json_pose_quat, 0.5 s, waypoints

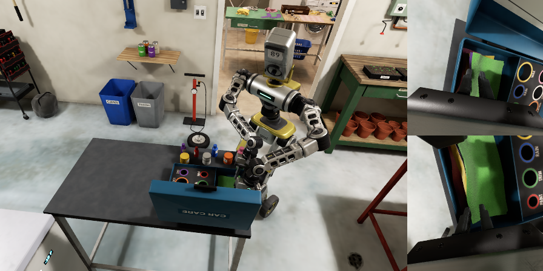R 493 174 58, 38 1 -92, 64 -73 26, 20. L 608 277 58, 38 1 -92, 64 -73 26, 16. Base. Camera 1213 630 1040, -53 -54 -65, -73 68 4
{"right": {"position": [0.493, 0.174, 0.058], "rotation": [0.070, 0.911, 0.364, 0.183], "gripper": 0.020}, "left": {"position": [0.608, 0.277, 0.058], "rotation": [0.068, 0.911, 0.364, 0.182], "gripper": 0.016}, "base": [0.000, 0.000, 0.000]}

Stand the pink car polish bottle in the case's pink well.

{"right": {"position": [0.476, 0.174, 0.099], "gripper": 0.024}, "left": {"position": [0.591, 0.277, 0.099], "gripper": 0.022}}
